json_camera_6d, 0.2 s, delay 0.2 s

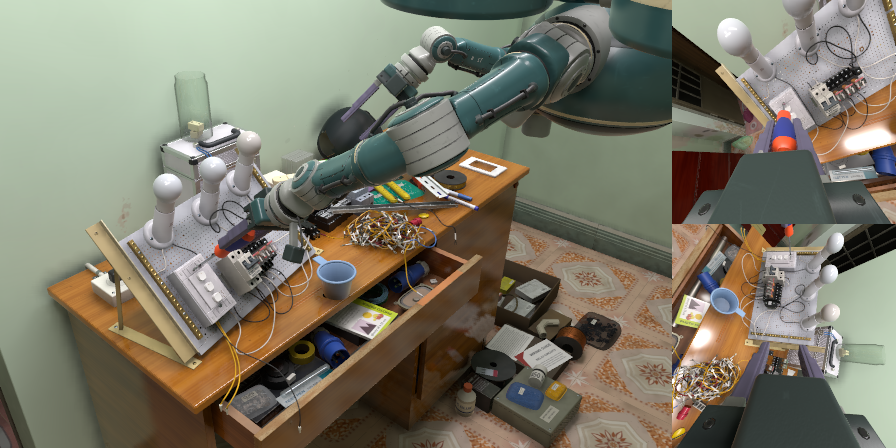R 41 -201 1272, -71 67 23, -69 -72 -2, 42. L -175 31 1059, -64 39 66, 73 3 69, 25. Camera 909, 0 -86 -51
{"right": {"position": [0.041, -0.201, 1.272], "rotation": [-0.152, 0.171, -0.974, -0.691, -0.722, -0.019], "gripper": 0.042}, "left": {"position": [-0.175, 0.031, 1.059], "rotation": [-0.249, -0.921, 0.300, 0.727, 0.027, 0.686], "gripper": 0.025}}

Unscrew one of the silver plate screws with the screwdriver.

{"right": {"position": [0.040, -0.201, 1.273], "rotation": [-0.152, 0.172, -0.973, -0.691, -0.722, -0.020], "gripper": 0.042}, "left": {"position": [-0.176, 0.032, 1.059], "rotation": [-0.580, -0.808, -0.107, 0.501, -0.457, 0.735], "gripper": 0.000}}
